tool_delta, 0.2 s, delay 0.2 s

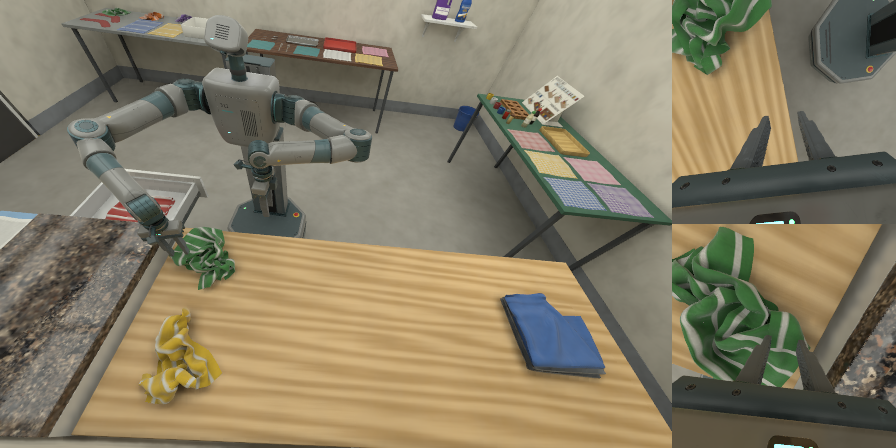R -536 902 537, 4 100 1, -98 4 -21, 43. L -195 760 675, 0 100 0, 8 0 100, 47. Base. Camera 1752, 8 77 63, 99 -11 0

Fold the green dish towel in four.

R501501515 L500500500 B500500500
